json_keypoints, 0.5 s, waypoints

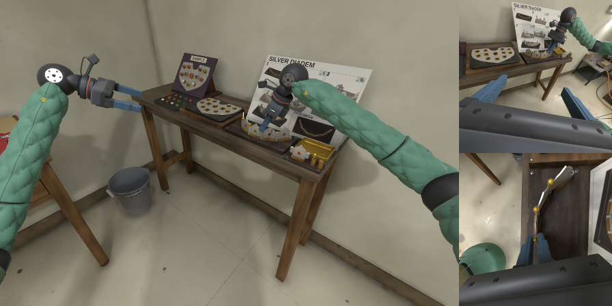R 865 -76 70, 15 36 -92, 92 -39 0, 11. L 790 348 193, 34 -85 -39, -93 -35 -4, 110. Camera 151 8 449, 82 5 -58, 6 -100 0
{"right": {"points": [847.2, -118.7, 180.4, 850.4, -70.0, 69.7, 878.9, -81.9, 69.6]}, "left": {"points": [748.9, 450.2, 240.6, 729.0, 324.7, 190.8, 850.5, 370.7, 196.2]}}

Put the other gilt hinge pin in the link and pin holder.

{"right": {"points": [839.9, -127.3, 242.9, 844.7, -79.3, 132.1, 870.4, -90.3, 132.0]}, "left": {"points": [748.7, 450.3, 240.8, 728.9, 324.8, 190.9, 850.4, 370.8, 196.4]}}
